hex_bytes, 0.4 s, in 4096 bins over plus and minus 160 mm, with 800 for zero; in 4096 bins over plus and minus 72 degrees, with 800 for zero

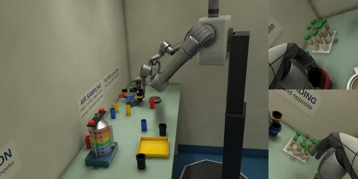R 147 537 2026, 1 100 -1, -95 1 30, 64, tips 12 11 134, 26 91 136, 7 91 136, -11 43 71. L 14 657 1823, 0 100 0, 54 0 -84, 42, tips 14 -21 134, 26 -79 135, 7 -79 135, -11 -47 60. Base. Camera 1589, -3 33 94, 100 8 0

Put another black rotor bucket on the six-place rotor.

8008008008008008006338008008008008008008008008008008008007FF7FC7E280080080092D80C9028348147708177F977881B800800800800800800
